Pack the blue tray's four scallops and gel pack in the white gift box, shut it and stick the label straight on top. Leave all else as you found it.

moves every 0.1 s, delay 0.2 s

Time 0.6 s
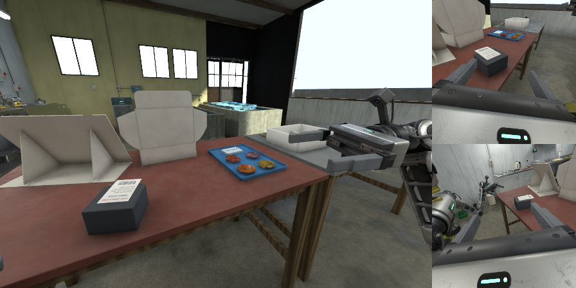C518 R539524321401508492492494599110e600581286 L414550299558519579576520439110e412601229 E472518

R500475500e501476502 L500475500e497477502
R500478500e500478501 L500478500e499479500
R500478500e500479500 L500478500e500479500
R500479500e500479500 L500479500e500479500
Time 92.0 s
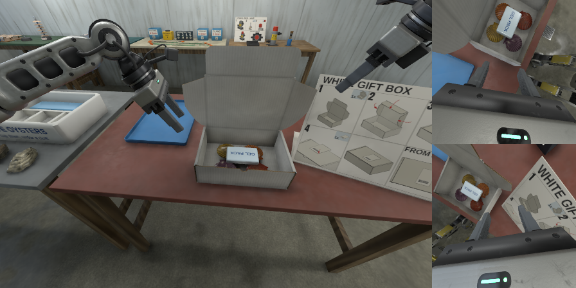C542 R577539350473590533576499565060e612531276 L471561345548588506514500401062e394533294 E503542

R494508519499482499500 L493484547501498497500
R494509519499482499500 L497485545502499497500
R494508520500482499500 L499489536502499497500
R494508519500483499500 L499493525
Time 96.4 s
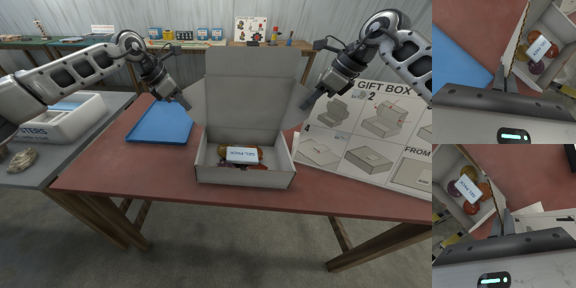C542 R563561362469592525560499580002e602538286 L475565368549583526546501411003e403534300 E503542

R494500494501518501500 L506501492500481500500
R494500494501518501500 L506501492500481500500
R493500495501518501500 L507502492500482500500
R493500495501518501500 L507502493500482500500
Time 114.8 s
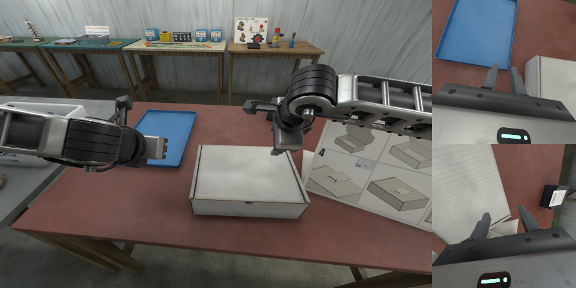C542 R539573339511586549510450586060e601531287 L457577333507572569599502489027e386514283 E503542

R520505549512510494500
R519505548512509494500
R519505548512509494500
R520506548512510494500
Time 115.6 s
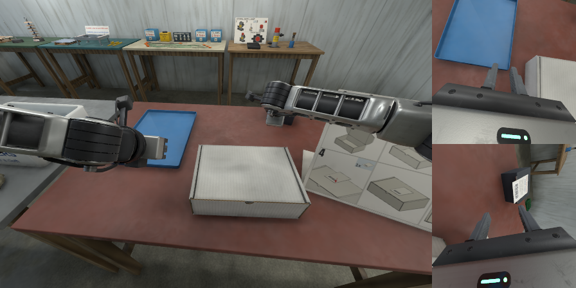C542 R557578383543560567520421558060e584537297 L457577333507572569599502489027e386514283 E503542

R509503524506504497500e479496508
R504501512504502498500e488499504
R501499504502501500500e496497501
Re500498500
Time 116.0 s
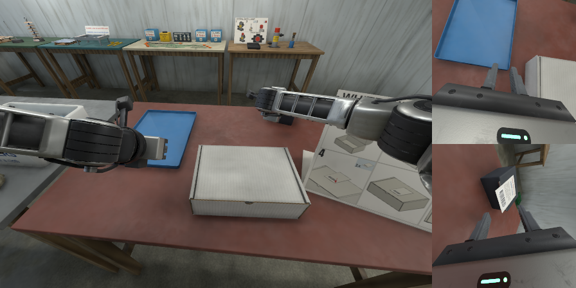C542 R562580395552550569519414548060e576537301 L457577333507572569599502489027e386514283 E503542

hold
hold
R500500500
hold
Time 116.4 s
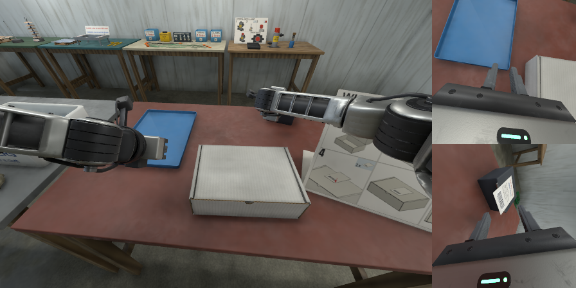C542 R562579396552549570520413546060e575536301 L457577333507572569599502488027e386514283 E503542

R503503504
R508507511
R512511516
R514513519e483505505
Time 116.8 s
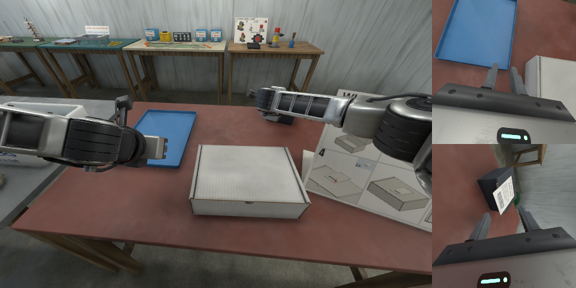C542 R563580397552549570520413546060e575536301 L457577333507572569599502488027e386514283 E503542

R513512518e480505505
R512509517500501500500e478509503
R509508512e482509501
hold
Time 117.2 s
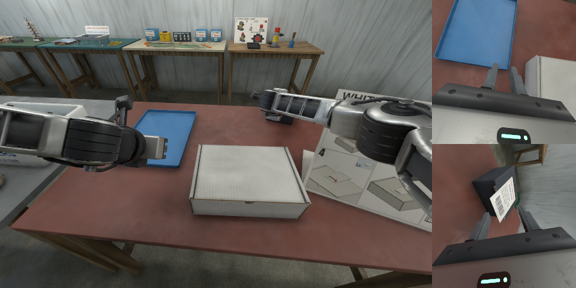C542 R569586405553549569520414546060e565541303 L457578333507572569599502489027e386515283 E503542

hold
hold
hold
hold
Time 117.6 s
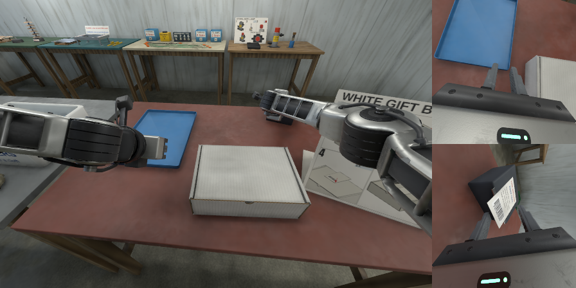C542 R571587407553549569520414546060e563541303 L457577333507572569599502488027e386514283 E503542

R500500500500500500460
R500500500500500500460
R500500500500500500460
R500500500500500500480
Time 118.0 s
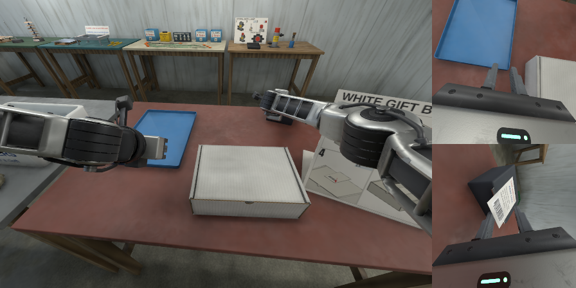C542 R571587407553549569520414546020e563541303 L457577333507572569599502488027e386514283 E503542

hold
hold
hold
hold
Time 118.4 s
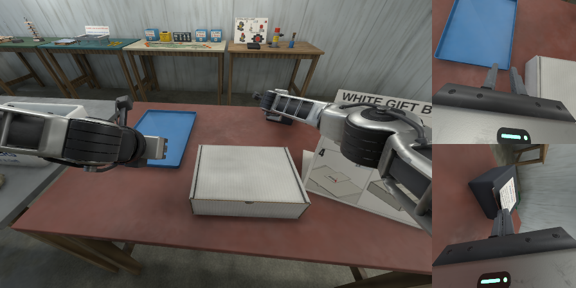C542 R570587407553549569520414546000e564541303 L457577333507572569599502488027e386514283 E503542

R501489501
R501477501
R500469500
R498467498
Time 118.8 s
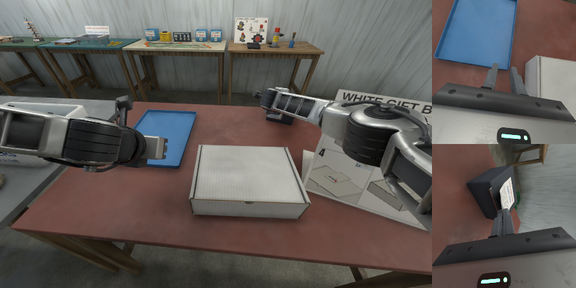C542 R571584407553549569520414546000e564540303 L457577333507572569599502488027e386514283 E503542

R495465491500499500500
R489466481499497500500
R481477468499496500500
R475491458498495500500
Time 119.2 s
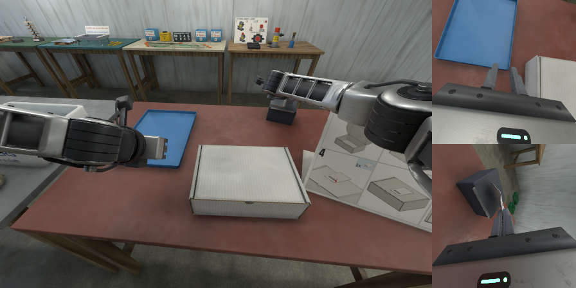C542 R569570405552549570520414546000e570532302 L457577333507572569599502488027e386514283 E503542

R472499454498495500500
R472500453498495501500
R472501454498494501500
R472501454498494500500
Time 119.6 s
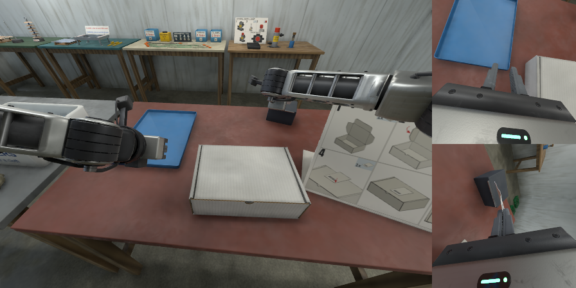C542 R558565387547551572516415550000e582525298 L457577333507572569599502488027e386514283 E503542

R472501454498495500500
R472501453498495501500
R472501453497494501500
R472501453497494500500e497494501
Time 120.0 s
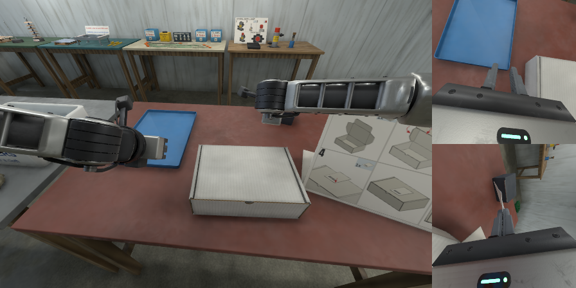C542 R546565367540553575512416553000e588523295 L457577333507572569599502488027e386514283 E503542

R471501453498495500500e491492504
R471501454498495501500e485484505
R471501454497494501500e478474505
R471500453498494500500e472464504
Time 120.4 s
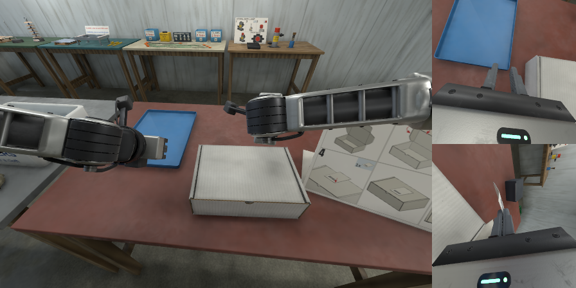C542 R533565345532556577508418556000e586519296 L457577333507572569599502489027e386514283 E503542

R472500454498495500500e465463503
R474501457498495500500e464465501
R481501468498496501500e468471497
R488501479e477479496
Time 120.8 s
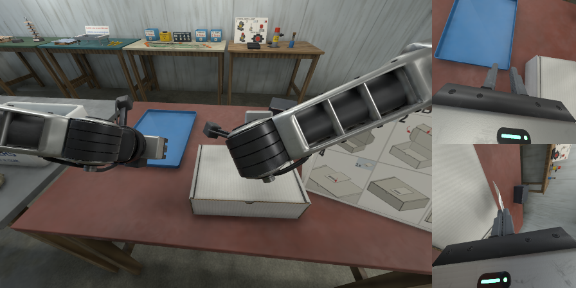C542 R523565328526557578503419559000e576508297 L457577333507572569599502489027e386514283 E503542

R494501490e488489498
R498501497499500500500
hold
hold
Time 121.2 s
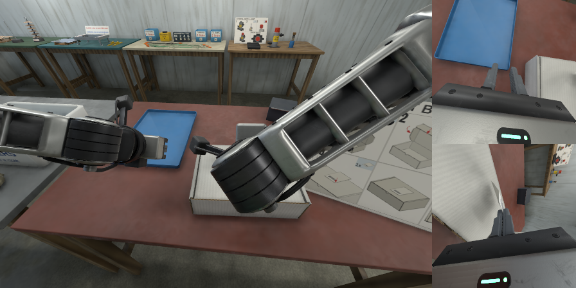C542 R518565320523559578502420560000e566498296 L457577333507572569599502488027e386514283 E503542

hold
hold
R499499499
hold
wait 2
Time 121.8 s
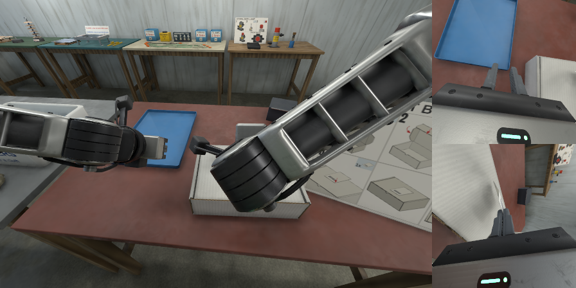C542 R518565320523559577502420560000e566498296 L457577333507572569599502488027e386514283 E503542

R500508497
R500516494
R500521492
R499522491
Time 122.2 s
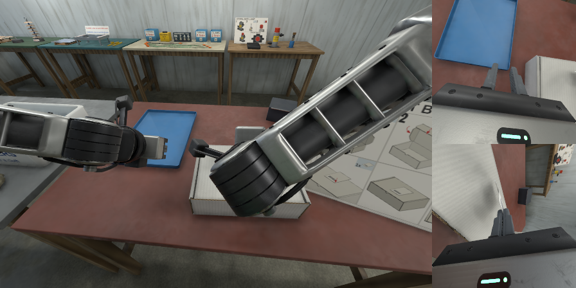C542 R518567319523559577502420560000e565499296 L457577333507572569599502489027e386514283 E503542

R499522492
R500521493
R500518495
R500515496
